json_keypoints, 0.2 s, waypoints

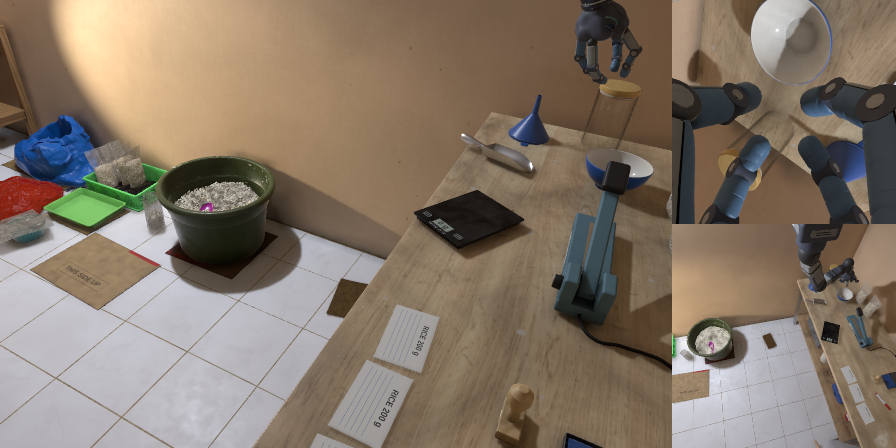R 498 220 1083, 41 18 -89, -86 39 -32, 41, tips 0 -31 146, 26 0 145, 0 26 145, -26 0 146. Base. Camera 463 -1017 1410, -36 74 -57, 88 46 4
{"arm": {"points": [448.9, 198.4, 1189.8, 524.9, 208.4, 1092.6, 471.9, 232.4, 1073.0], "thumb": [0.0, -31.4, 145.8], "index": [26.0, 0.0, 145.1], "middle": [0.1, 26.0, 145.1], "ring": [-25.7, 0.0, 145.6]}, "base": [0.0, 0.0, 0.000]}

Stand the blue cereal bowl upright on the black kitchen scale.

{"arm": {"points": [448.2, 198.1, 1139.2, 525.7, 207.5, 1042.4, 469.6, 232.8, 1021.8], "thumb": [0.0, -30.4, 147.1], "index": [30.5, 0.0, 146.8], "middle": [0.1, 30.5, 146.8], "ring": [-30.5, 0.0, 147.0]}}
